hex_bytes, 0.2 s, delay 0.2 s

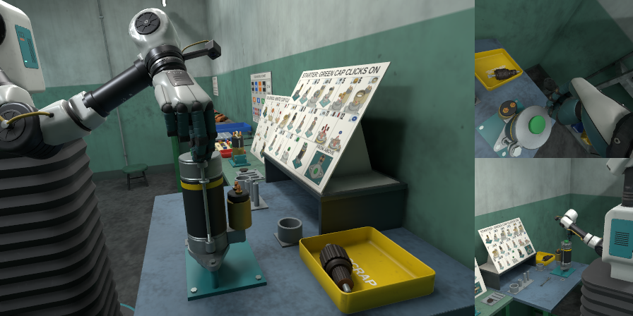R -70 110 469, 1 100 1, 51 0 -86, 0, tips 13 39 124, 24 54 125, 5 54 125, -10 43 56, -22 42 51. Base. Camera 361, -2 25 97, 100 7 0

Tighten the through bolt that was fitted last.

80C7FF8057F37E7A7CFFF800800800800800800800800800800800800800800800800800800
